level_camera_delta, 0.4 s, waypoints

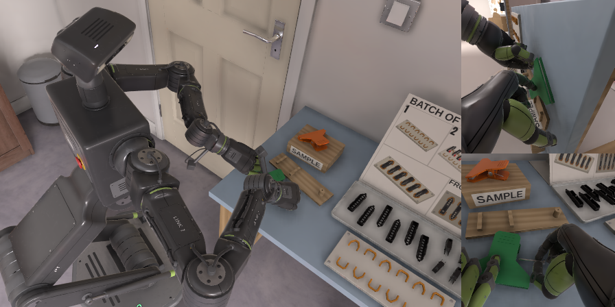R 189 889 657, -9 90 42, 99 5 11, 0, tips 17 37 106, 19 51 108, 7 44 68, -10 41 60, -22 40 55. L 121 863 752, 62 64 46, -60 1 80, 60, tips 15 4 124, 15 -98 125, 7 -44 74, -10 -40 66, -22 -39 60. Base. Camera 892, 3 73 68, 100 -5 0

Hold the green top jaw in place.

R505486489500500500500t500502499i500498499m500500499r500500499l500500500 L500501500500500500499t500500500i502500500m500500500r500500500l500500500 B500500500
